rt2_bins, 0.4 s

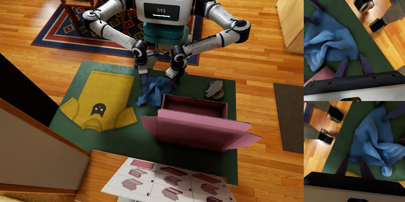R 445 -51 18, 0 0 -100, 93 36 0, 38. L 444 141 16, 0 0 -100, -87 50 0, 40. Base. Camera 1058 180 903, -46 -15 -87, -22 97 -5

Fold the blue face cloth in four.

0 129 128 125 128 128 128 179 128 128 126 128 128 128 175 128 128 128
